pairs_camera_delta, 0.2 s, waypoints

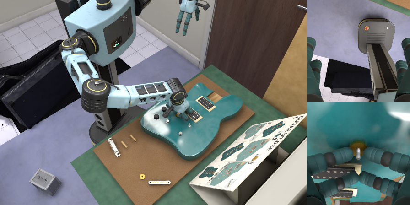R 126 47 1159, 20 44 87, -71 -55 44, 11, tips 19 -14 109, 19 13 109, -19 7 109, -19 -7 109. L 159 -367 1175, 2 61 80, -53 68 -50, 112, tips 19 66 131, 19 -66 131, -19 -66 131, -19 66 131. Base. Camera 1016, -3 -61 -80

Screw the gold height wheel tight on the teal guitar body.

R: position x=+4 y=+4 z=-3 rotation rx=+0.5 ry=+10.5 rz=+13.8 grip=-11 thumb thumb_x=+0 thumb_y=+5 thumb_z=-2 index index_x=+0 index_y=-5 index_z=-3 middle middle_x=+0 middle_y=-3 middle_z=-3 ring ring_x=+0 ring_y=+2 ring_z=-3 | L: position x=+0 y=+0 z=+0 | base forward=+0 left=+0 turn_left=+0.0
